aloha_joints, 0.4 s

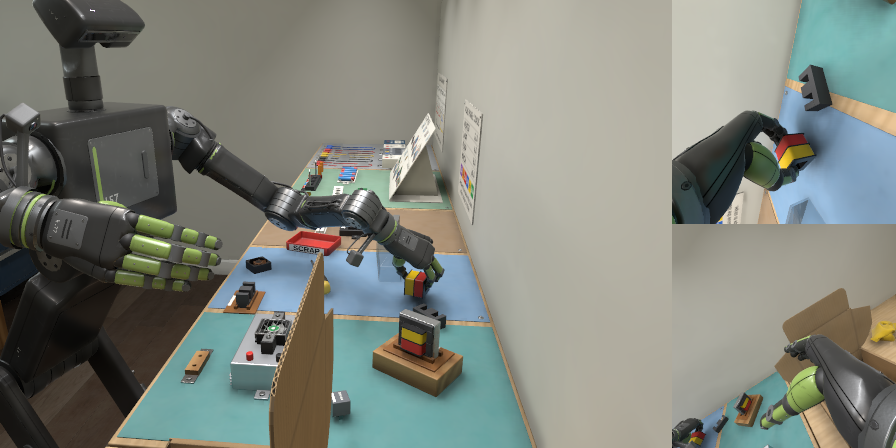R joints 14 54 22 122 -106 64 -112, 476 -307 335, 43 80 -41, 90 -42 11, 96, tips 15 -12 123, 21 106 124, 4 106 125, -13 107 122, -28 104 102. L joints 46 25 -40 83 3 -87 12, 611 291 53, -1 57 -82, -100 5 5, 37, tips 15 -20 124, 24 -70 125, 6 -73 125, -11 -42 56, -22 -42 51. Torso joints 443. Base. Camera 853 -764 551, -36 87 -33, 92 38 0
[0.805, 0.436, -0.690, 1.447, 0.053, -1.514, 0.213, 0.38, 0.015, -0.020, 0.124, 0.024, -0.070, 0.125, 0.006, -0.073, 0.125, -0.011, -0.042, 0.056, -0.022, -0.042, 0.051, 0.243, 0.934, 0.391, 2.135, -1.844, 1.108, -1.959, 1.00, 0.015, -0.012, 0.123, 0.021, 0.106, 0.124, 0.004, 0.106, 0.125, -0.013, 0.107, 0.122, -0.028, 0.104, 0.102, 0.443, 0.000, 0.000, 0.000]

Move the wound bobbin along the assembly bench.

[0.796, 0.430, -0.704, 1.435, 0.031, -1.501, 0.221, 0.23, 0.015, -0.041, 0.119, 0.023, -0.061, 0.122, 0.005, -0.062, 0.121, -0.011, -0.043, 0.056, -0.022, -0.042, 0.050, 0.242, 0.934, 0.392, 2.135, -1.843, 1.109, -1.959, 1.00, 0.015, -0.012, 0.123, 0.021, 0.106, 0.124, 0.004, 0.106, 0.125, -0.013, 0.107, 0.122, -0.028, 0.104, 0.102, 0.443, 0.000, 0.000, 0.000]
